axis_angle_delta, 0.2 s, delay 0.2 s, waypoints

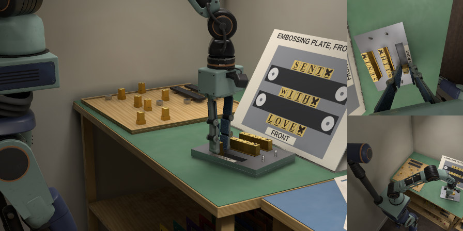R 400 -371 48, -1 0 -100, -96 -28 1, 24. Base. Camera -292 -1476 498, 44 85 -28, 89 -46 -2

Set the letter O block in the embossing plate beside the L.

position: 0.0 0.0 0.6; rotation: -0.06 -0.82 0.57 0.1
base: 0.0 0.0 0.0
